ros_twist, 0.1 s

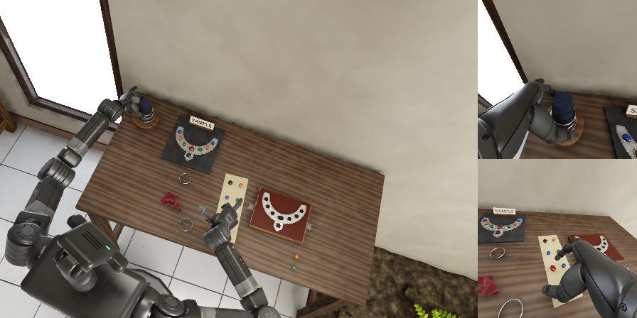R 448 -203 942, 15 38 -91, 93 -38 0, 95, tips 20 9 124, 21 84 125, 4 153 102, -10 37 59, -21 38 54. L 729 291 913, 30 -44 -85, -82 -58 1, 96, tips 21 -1 125, 22 -92 125, 4 -153 102, -10 -38 59, -21 -37 55. Base. Camera -96 -307 2462, 46 8 -88, 42 -90 14

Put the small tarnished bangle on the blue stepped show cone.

right_twist: {linear: {x: 0.000, y: 0.000, z: 0.000}, angular: {x: 0.00, y: 0.00, z: 0.00}}
right_gripper: {position: 0.095}
right_thumb: {thumb_x: 0.000, thumb_y: 0.000, thumb_z: 0.000}
right_index: {index_x: 0.000, index_y: 0.000, index_z: 0.000}
right_middle: {middle_x: 0.000, middle_y: 0.000, middle_z: 0.000}
right_ring: {ring_x: 0.000, ring_y: 0.000, ring_z: 0.000}
right_little: {little_x: 0.000, little_y: 0.000, little_z: 0.000}
left_twist: {linear: {x: -0.095, y: 0.006, z: 0.171}, angular: {x: 0.01, y: 0.00, z: -0.12}}
left_gripper: {position: 0.096}
left_thumb: {thumb_x: 0.000, thumb_y: 0.000, thumb_z: 0.000}
left_index: {index_x: 0.000, index_y: 0.000, index_z: 0.000}
left_middle: {middle_x: 0.000, middle_y: 0.000, middle_z: 0.000}
left_ring: {ring_x: 0.000, ring_y: 0.000, ring_z: 0.000}
left_little: {little_x: 0.000, little_y: 0.000, little_z: 0.000}
cmd_vel: {linear: {x: 0.000, y: 0.000}, angular: {z: 0.00}}
